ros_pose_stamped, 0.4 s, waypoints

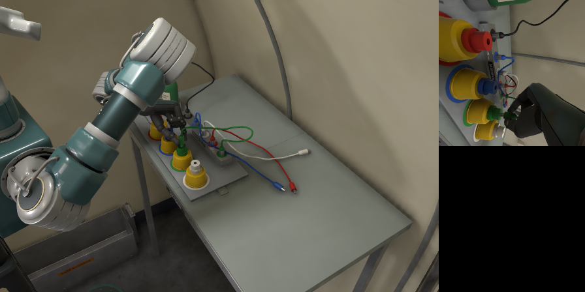R 431 -38 101, -1 -77 -63, 100 -6 6, 1, tips 14 36 124, 16 59 126, 7 45 63, -10 43 56, -20 38 54. Base. Camera -13 -707 794, 49 56 -67, 75 -66 0
pose: {position: {x: 0.4312, y: -0.0384, z: 0.1008}, orientation: {x: 0.666, y: 0.611, z: -0.292, w: 0.312}}
gripper: {position: 0.0014}
thumb: {thumb_x: 0.0140, thumb_y: 0.0357, thumb_z: 0.1243}
index: {index_x: 0.0156, index_y: 0.0589, index_z: 0.1259}
middle: {middle_x: 0.0065, middle_y: 0.0452, middle_z: 0.0632}
ring: {ring_x: -0.0104, ring_y: 0.0428, ring_z: 0.0558}
little: {little_x: -0.0205, little_y: 0.0384, little_z: 0.0536}
base: {forward: 0.0000, left: 0.0000, turn_left: 0.000}

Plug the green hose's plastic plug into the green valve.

pose: {position: {x: 0.4306, y: -0.0388, z: 0.0985}, orientation: {x: 0.666, y: 0.611, z: -0.293, w: 0.312}}
gripper: {position: 0.0000}
thumb: {thumb_x: 0.0168, thumb_y: 0.0507, thumb_z: 0.1193}
index: {index_x: 0.0178, index_y: 0.0441, index_z: 0.1205}
ring: {ring_x: -0.0106, ring_y: 0.0431, ring_z: 0.0552}
little: {little_x: -0.0195, little_y: 0.0384, little_z: 0.0540}
